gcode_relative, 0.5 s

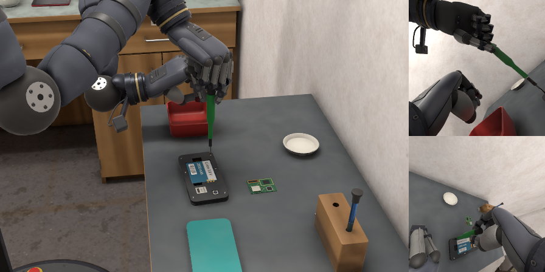R 460 -39 1019, 2 -14 -99, 93 -37 7, 2, tips 15 34 124, 19 59 126, 6 45 63, -10 43 56, -22 42 50. L 460 76 962, 84 25 -49, -51 3 -86, 0, tips 21 -44 80, 18 -48 125, 6 -43 74, -10 -40 67, -22 -39 60. Base. Camera 509 -868 1489, -6 83 -56, 100 7 -1

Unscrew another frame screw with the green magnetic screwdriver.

T1 G91 G1 X0.0 Y0.0 Z3.3 A0.0 B0.0 C0.0 S0.0
T1 M100 (thumb) 1.5 -0.1 0.1
